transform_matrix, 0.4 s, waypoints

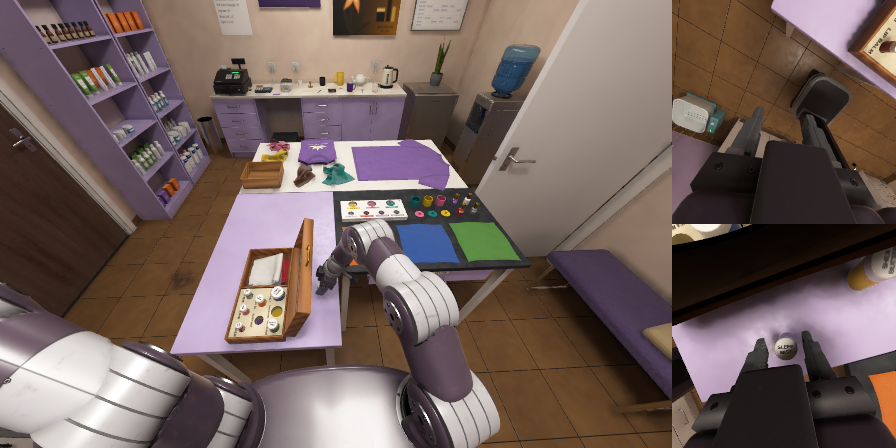R 485 28 855, 6 37 -93, 99 -15 0, 50. L 161 454 998, -1 0 -100, 31 -95 0, 56. Base. Camera 24 -3 1666, 70 -5 -71, -6 -100 0
right matrix: 0.141 0.988 0.058 0.485 0.917 -0.153 0.367 0.028 0.372 0.002 -0.928 0.855; gripper: 0.050
left matrix: 0.951 0.309 -0.007 0.161 0.309 -0.951 -0.004 0.454 -0.008 0.002 -1.000 0.998; gripper: 0.056
base: 0.000 0.000 0.000

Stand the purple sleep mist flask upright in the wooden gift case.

right matrix: 0.149 0.987 0.062 0.485 0.915 -0.161 0.370 0.030 0.376 0.002 -0.927 0.851
left matrix: 0.951 0.309 -0.006 0.160 0.309 -0.951 -0.005 0.454 -0.007 0.003 -1.000 0.998
